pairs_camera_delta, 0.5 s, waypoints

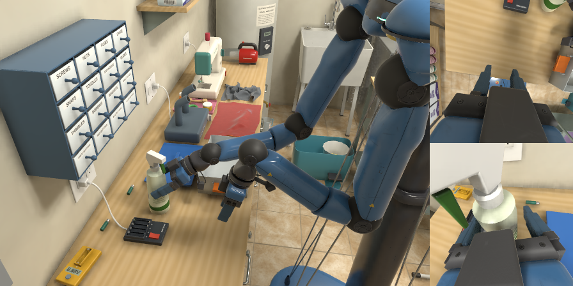R -206 144 1175, -87 48 13, -18 -54 82, 94. L 29 197 990, -30 77 57, 17 -54 82, 44. Base. Camera 884, 0 -83 -55

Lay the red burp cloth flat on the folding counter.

R: position x=+80 y=-41 z=-11 rotation rx=+0.4 ry=+1.9 rz=-1.5 | L: position x=-24 y=-12 z=+28 rotation rx=-0.1 ry=+1.5 rz=-1.9
